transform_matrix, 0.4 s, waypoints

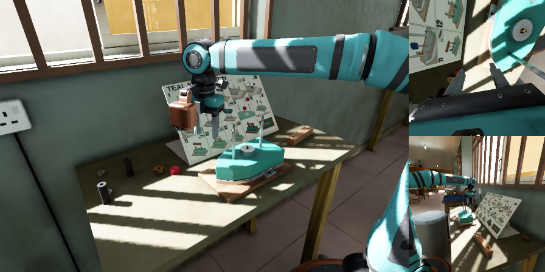R 479 316 145, 0 -1 -100, -84 -54 1, 56. Camera -101 584 448, 82 -37 -44, -43 -90 -5
matrix: 0.545 -0.838 -0.004 0.479 -0.838 -0.545 -0.007 0.316 0.004 0.007 -1.000 0.145; gripper: 0.056

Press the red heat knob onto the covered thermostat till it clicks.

matrix: 0.231 -0.973 -0.002 0.524 -0.973 -0.231 -0.008 0.420 0.007 0.004 -1.000 0.063
